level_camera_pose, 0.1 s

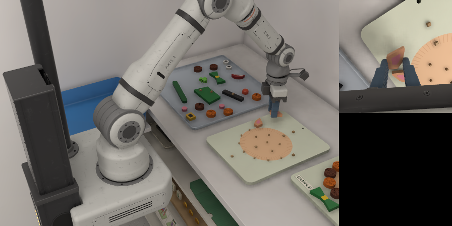R 328 908 1265, 0 100 1, 6 1 -100, 25. Base. Camera 1808, -2 58 81, 100 3 0
R582727566500600501506501400025 B500500500

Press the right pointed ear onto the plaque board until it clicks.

R584727552500600500518500402000
